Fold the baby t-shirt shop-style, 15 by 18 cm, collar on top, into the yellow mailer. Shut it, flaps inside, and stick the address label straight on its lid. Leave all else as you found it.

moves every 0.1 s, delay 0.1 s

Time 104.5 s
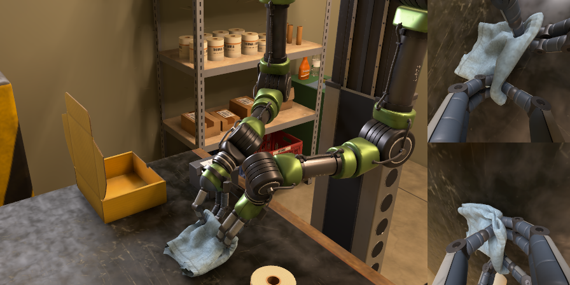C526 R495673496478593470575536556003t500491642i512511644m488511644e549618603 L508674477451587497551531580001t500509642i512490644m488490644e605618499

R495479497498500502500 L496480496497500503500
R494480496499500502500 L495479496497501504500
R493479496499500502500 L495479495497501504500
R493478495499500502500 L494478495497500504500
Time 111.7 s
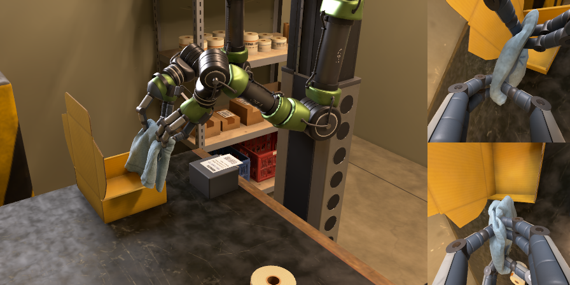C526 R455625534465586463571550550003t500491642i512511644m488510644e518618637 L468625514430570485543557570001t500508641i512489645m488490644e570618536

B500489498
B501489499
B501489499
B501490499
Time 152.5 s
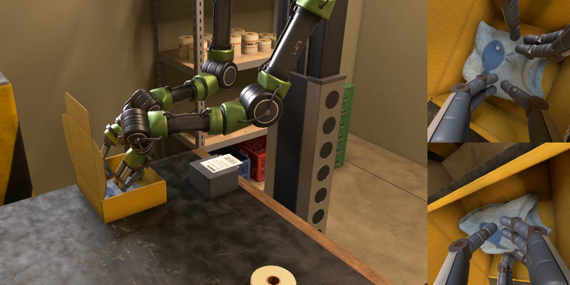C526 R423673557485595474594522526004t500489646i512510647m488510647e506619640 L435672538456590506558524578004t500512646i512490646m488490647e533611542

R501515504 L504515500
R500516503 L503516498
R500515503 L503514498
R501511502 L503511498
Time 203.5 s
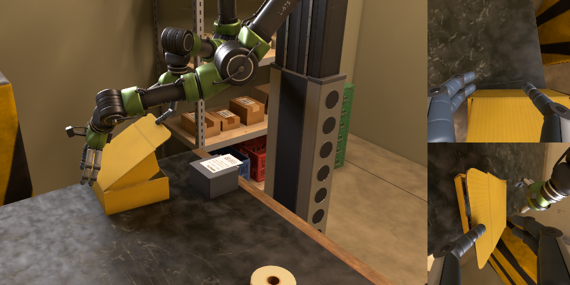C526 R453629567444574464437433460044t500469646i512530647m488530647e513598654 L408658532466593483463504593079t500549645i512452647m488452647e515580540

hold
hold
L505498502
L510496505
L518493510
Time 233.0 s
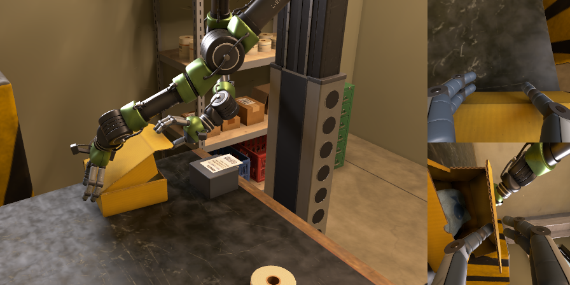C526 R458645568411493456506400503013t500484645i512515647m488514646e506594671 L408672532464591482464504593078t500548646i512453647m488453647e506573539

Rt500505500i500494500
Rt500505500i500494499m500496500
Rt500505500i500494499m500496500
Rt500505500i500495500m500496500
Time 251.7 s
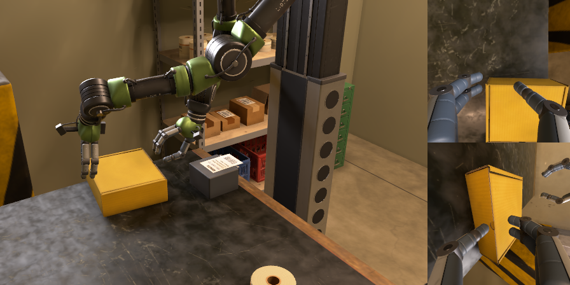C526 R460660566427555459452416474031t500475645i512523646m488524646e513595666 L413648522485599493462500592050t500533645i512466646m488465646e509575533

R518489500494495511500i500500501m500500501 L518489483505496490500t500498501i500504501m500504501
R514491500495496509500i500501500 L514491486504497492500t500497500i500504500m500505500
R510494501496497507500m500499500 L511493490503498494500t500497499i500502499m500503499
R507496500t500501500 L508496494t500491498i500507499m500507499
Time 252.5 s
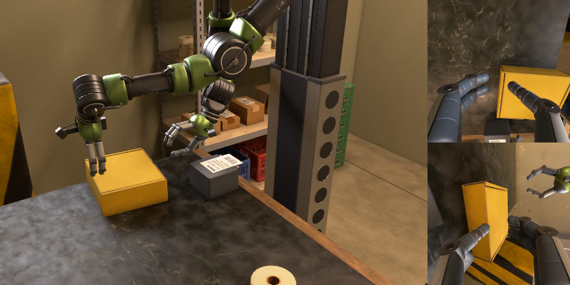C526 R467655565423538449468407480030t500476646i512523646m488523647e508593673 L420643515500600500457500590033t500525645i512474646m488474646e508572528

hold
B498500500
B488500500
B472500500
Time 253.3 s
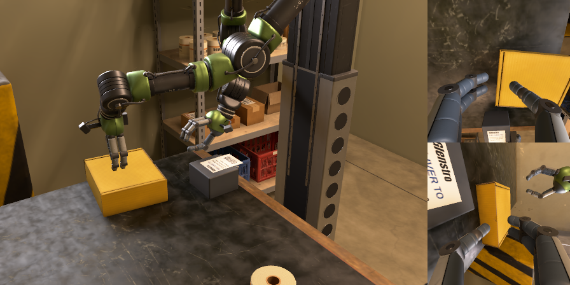C526 R483655576422537449468407480030t500476646i512523646m488523647e520593682 L436643525500600500457500590036t500527645i512474647m488474646e522574538

B477500500
hold
hold
hold
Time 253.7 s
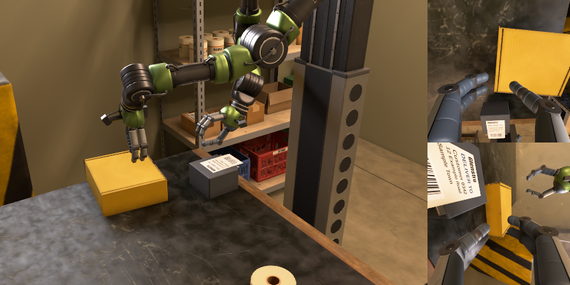C526 R491655581422537449469407480030t500476646i512523646m488523647e531594688 L444643531499600500457500590036t500527645i512474647m488474646e530572543

hold
hold
hold
R505498503
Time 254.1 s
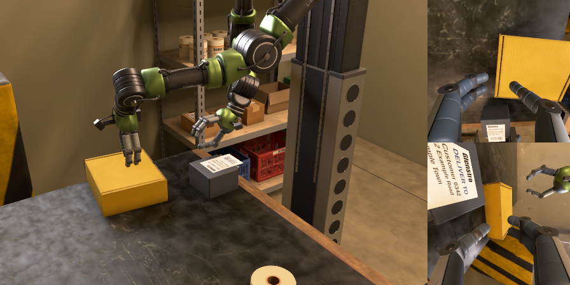C526 R489655580422537449468407480030t500476646i512523646m488523647e529593688 L442644529500600500457500590036t500527645i512474647m488474646e530573543

hold
hold
hold
hold
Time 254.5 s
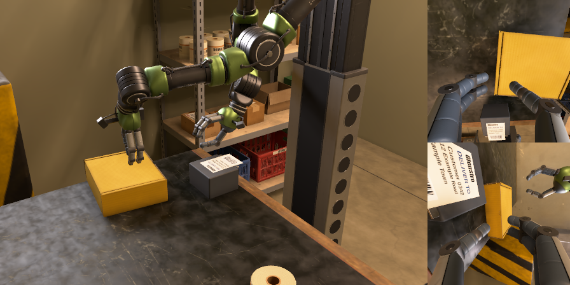C526 R489655580422537449468407480030t500476646i512523646m488523647e530593688 L442643530500600500457500590036t500527645i512474647m488474646e530572543

hold
hold
R502499501
R501499500e501504500 Le499502499
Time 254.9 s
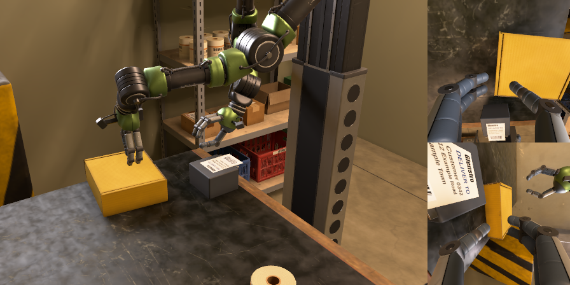C526 R489655580422537449468407480030t500476646i512523646m488523647e530593688 L442643530500600500457500590036t500527645i512474647m488474646e530573543

Re501507501 Le499506499
Re501510502 L500499499e500511500
Re501512503 Le501514500
Re501514503 Le501517500
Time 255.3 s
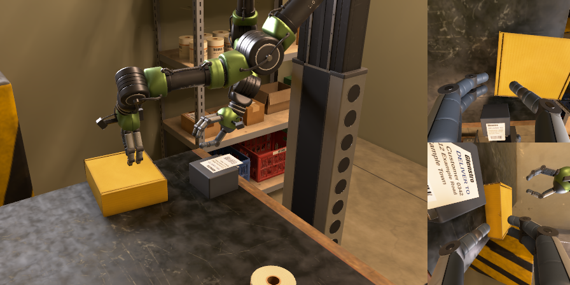C526 R489655580422537449468407480030t500476646i512523646m488523647e530595688 L442643530500600500457500590036t500527645i512474647m488474646e530574543

Re501517503 Le501519500
Re501519503 Le501521500
R501498500e501522503 Le500523500
Re501524503 Le499524500
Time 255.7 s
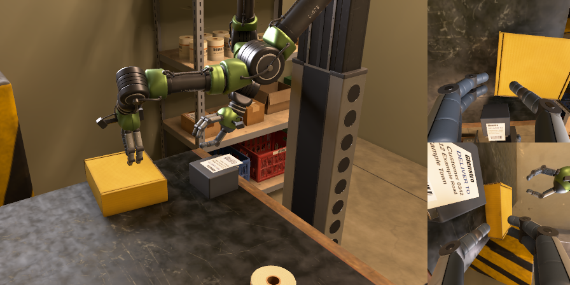C526 R489655580423537449468407480030t500476646i512523646m488523647e530600690 L442643530500600500457500590036t500527645i512474647m488474646e531581544

Re501525503 Le499525500
Re500526502 Le498525499
Re500526502 Le498525499
Re500527501 Le497524499
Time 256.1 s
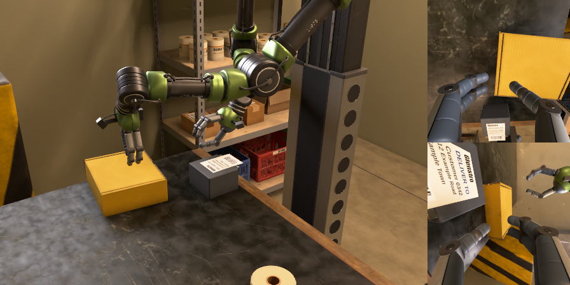C526 R489655580423538449468407480030t500476646i512523646m488523647e530608691 L442643530500600500457500590036t500527645i512474647m488474646e531590544

Re500527500 Le497524499
Re500527499 Le496523498
R501500500e500527499 Le496522498
Re500527498 Le495522498
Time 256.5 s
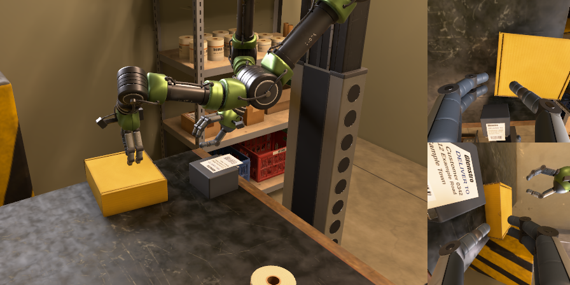C526 R489655580423538449468407480030t500476646i512523646m488523647e530617691 L442643530499600500457500590036t500527645i512474647m488474646e531598543

Re500528497 Le495522498
Re500528497 Le495521498
Re500525496 Le495518498
Re500522496 Le495515498
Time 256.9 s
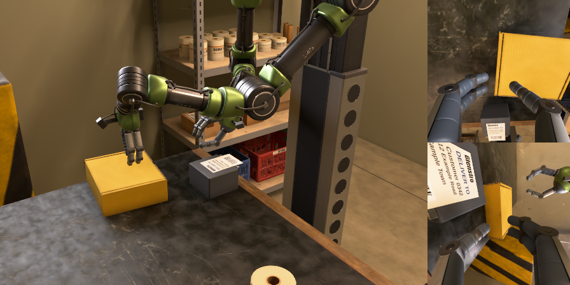C526 R489655580423538449468407480030t500476646i512523646m488523647e530627691 L442643530500600500457500590036t500527645i512474647m488474646e529606543

R501500500e500518496 Le496512498
Re500515497 Le497510499
hold
R501500500e500508498 L501501501e498505499
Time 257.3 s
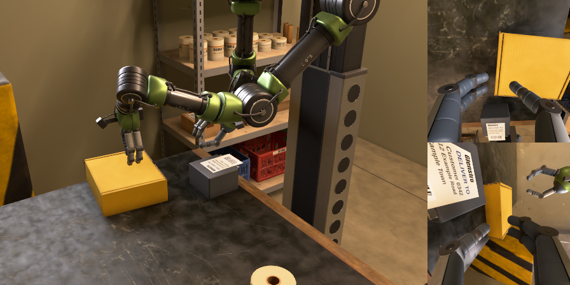C526 R489655580423537449468407480030t500476646i512523646m488523647e530633690 L442643530500600500457500590036t500527645i512474647m488474646e528611543

hold
hold
L501499500
hold
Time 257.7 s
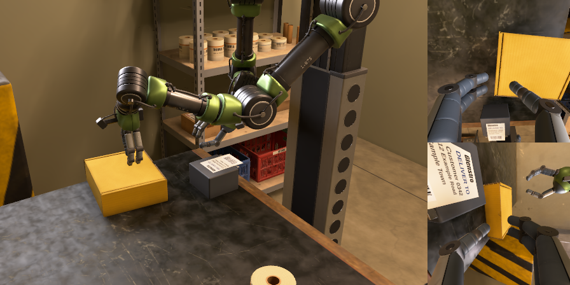C526 R489655580422537449468407480030t500476646i512523646m488523647e530635690 L442643530500600500457500590036t500527645i512474647m488474646e528612542

hold
R504500502500500501500
R509501503499500502500
R515501506498500503500
R521502508497500505500
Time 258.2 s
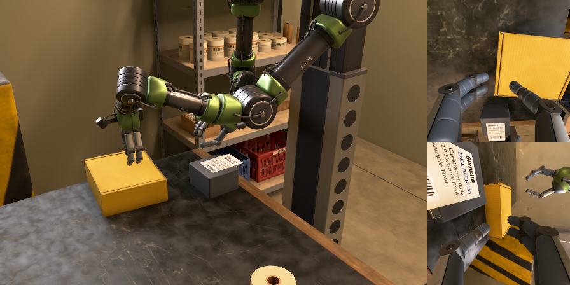C526 R491655581422536449469407481030t500476646i512523646m488523647e529635690 L442643530500600500457500590036t500527645i512474647m488474646e528612542

R527502510497500506500
R530502511496500507500
R530502511496500507500
R529503511495500507500
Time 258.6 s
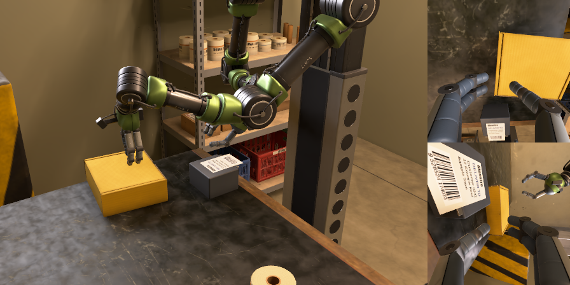C526 R499655584420529448476404484030t500476646i512523646m488523647e521633693 L442643530500600500457500590036t500527645i512474647m488474646e528612542

R529505509495500508500
R530507506495500508500
R531511502495501508500
R531513499495500508500
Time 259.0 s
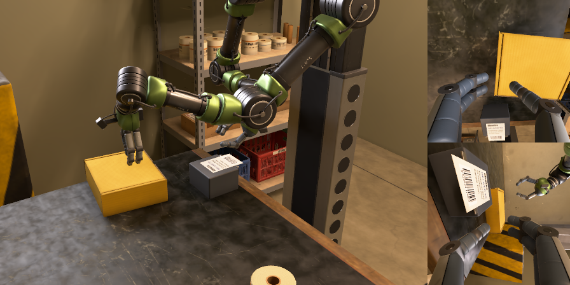C526 R509657587417518447485402490030t500476646i512523646m488523647e511633691 L442643530500600500457500590036t500527645i512474647m488474646e528612542

R528514496495500508500
R523514493496500507500
R517513490497500505500
R513512487497500504500
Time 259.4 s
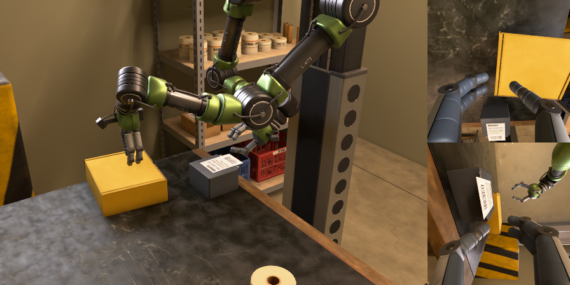C526 R517662585416508446494400495030t500476646i512523646m488523647e509635682 L442643530500600500457500590036t500527645i512474647m488474646e528612542

R510512485498500504500
R509513483498500503500
R509512483498500503500
R508511484
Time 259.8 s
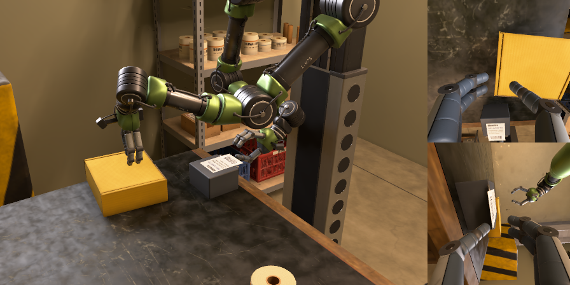C526 R521666580416503446498400498030t500476646i512523646m488523647e513638677 L442643530500600500457500590036t500527645i512474647m488474646e528612542

R507508488499500502500
R505506492
R503503495
hold
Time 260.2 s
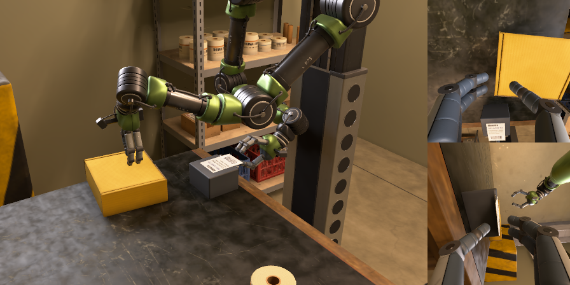C526 R523669576416500446500400500030t500476646i512523646m488523647e516639672 L442643530500600500457500590036t500527645i512474647m488474646e528612542

hold
hold
R499499500t500502500i500498501m500498500
R497499498t500504499i500498500m500497499
R494499496t500503500m500496500
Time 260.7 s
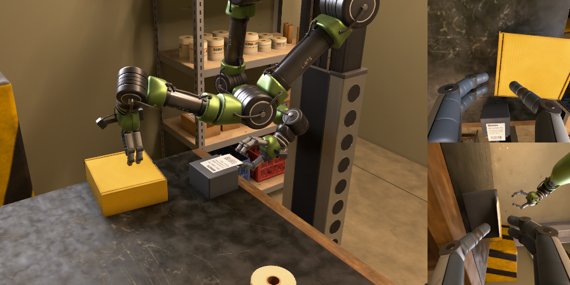C526 R522669575416500446500400499028t500477646i512523647m488522647e517639672 L442643530500600500457500590036t500527645i512474647m488474646e528612542

R492500494t500503499i500498499m500497499
R490500494t500506498i500496499m500496499
R490500494t500504500i500496500m500496500
R491499495
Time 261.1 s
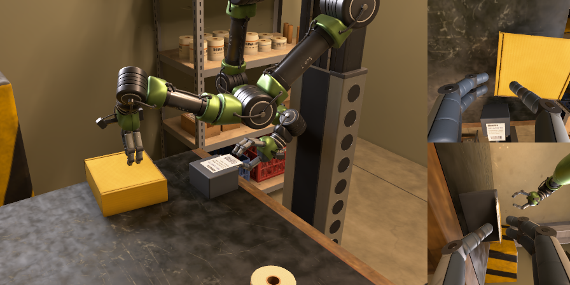C526 R519669573416500446500400499019t500482644i512520646m488518646e517639673 L442643530500600500457500590036t500527645i512474647m488474646e528612542

R494499496i500497501
R497499497t500502500i500499500
Rt500506498i500496499m500495499
Rt500499500i500499500m500499500
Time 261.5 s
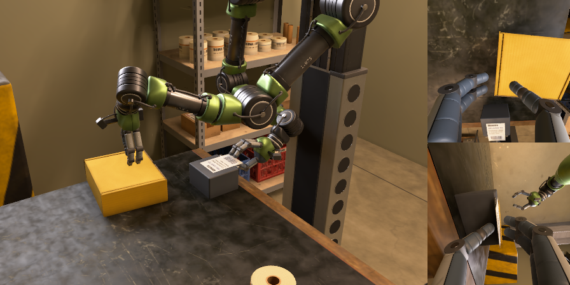C526 R517669572416500446500400499014t500484645i512517646m488516646e518639674 L442643530500600500457500590036t500527645i512474647m488474646e528612542

Rt500502500i500497500m500497500
Rt500502501i500497501m500496501
Ri500496500m500496500
Rt500504500i500496500m500495500
Rt500505500i500495500m500495500
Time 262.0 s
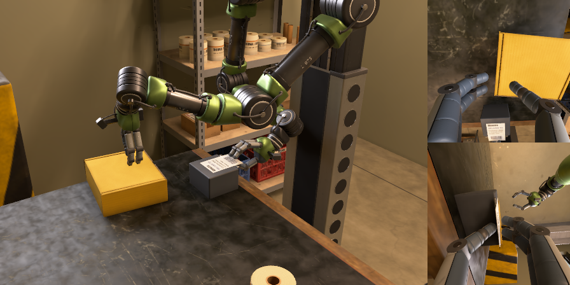C526 R517669572416500446500400499007t500488645i512513647m488511647e518639674 L442643530500600500457500590036t500527645i512474647m488474646e528612542

Ri500496500m500495500
Rt500504500i500495500m500496500
Ri500495500m500499499
Rt500503499i500499499m500496498
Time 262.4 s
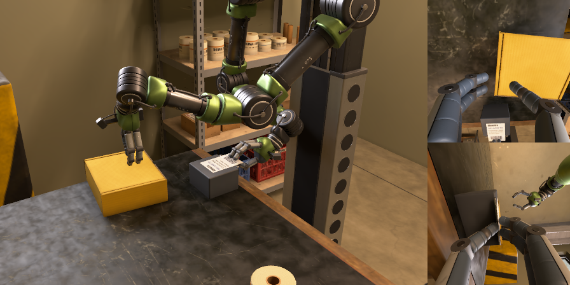C526 R517669572416500446500400499000t500492646i512508647m488507647e518639674 L442643530500600500457500590036t500527645i512474647m488474646e528612542

Rt500507497i500496498m500493497
Rt500510494i500493496m500490496
hold
Rt500510495i500492497m500490496
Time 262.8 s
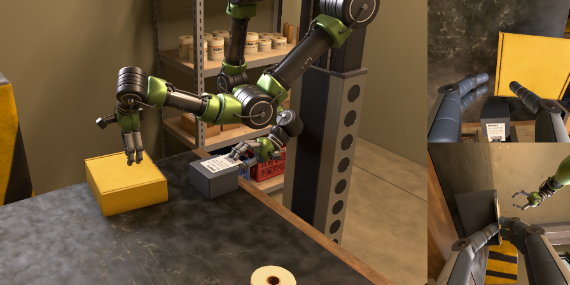C526 R517669572416500446500400499000t500493645i512507646m488507647e518639674 L442643530500600500457500590036t500527645i512474647m488474646e528612542

Ri500493497
hold
hold
R501499501
R501498501
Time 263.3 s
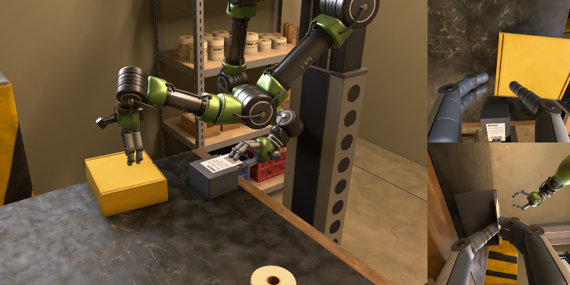C526 R517669572416500446500400499000t500493645i512506646m488506647e518639674 L442643530500600500457500590036t500527645i512474647m488474646e528612542

R501497501
R501495500
R501494500
R501493500
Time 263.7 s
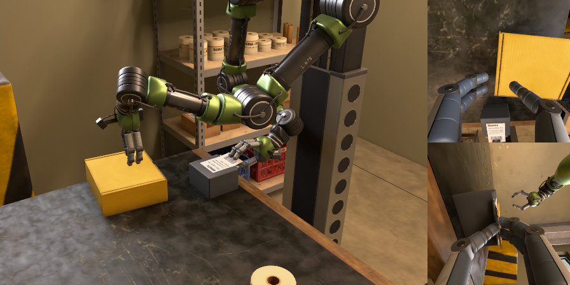C526 R517668572416500446500400499000t500493645i512506646m488506647e518639674 L442643530500600500457500590036t500527645i512474647m488474646e528612542

R501493500
R500493500
R501494500
R501496501
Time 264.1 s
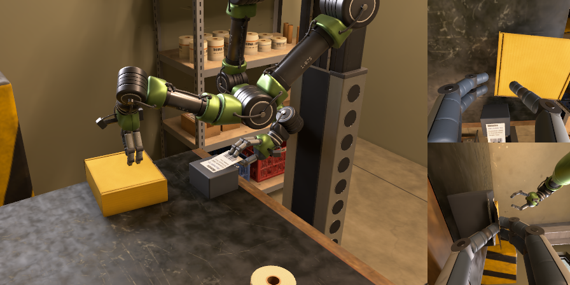C526 R516665572416500446500400499000t500493645i512506646m488506647e518639674 L442643530500600500457500590036t500527645i512474647m488474646e528612542

hold
R501499501
hold
hold
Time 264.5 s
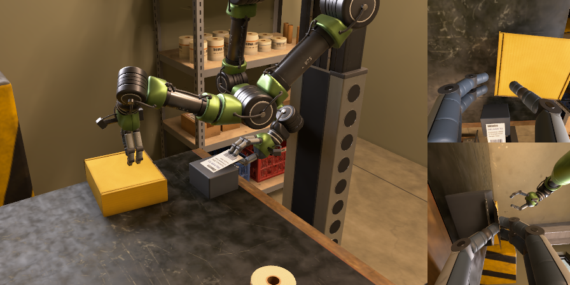C526 R517665572416500446500400499000t500493645i512507646m488506647e518639674 L442643530500600500457500590036t500527645i512474647m488474646e528612542

R501498500
R500496500500500499500
R500493500501500497500
R500491500502499496500
R500490499503499496500
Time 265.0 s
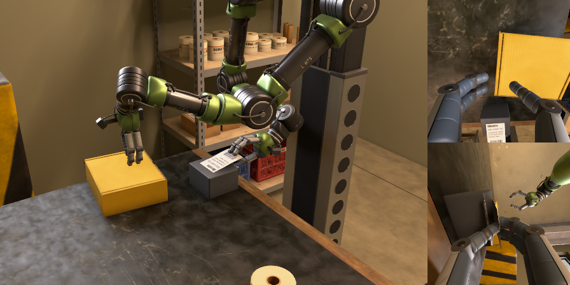C526 R516664572416501446499400499000t500493645i512507646m488506647e518639674 L442643530500600500457500590036t500527645i512474647m488474646e528612542

R499490499503500496500
R498489498502500497500
R498489498502500497500
R498489498502500497500
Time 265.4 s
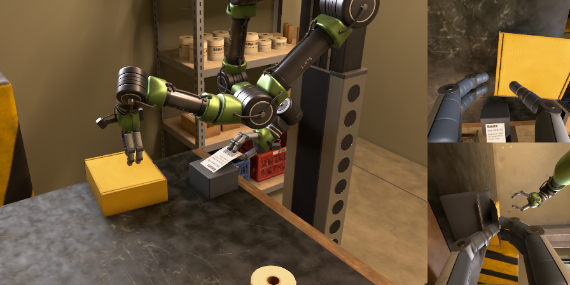C526 R516661571416507446494400496000t500493645i512507646m488506647e518639675 L442643530500600500457500590036t500527645i512474647m488474646e528612542

R497488498502500497500
R496488498502500497500
R496488497502500497500
R497489497
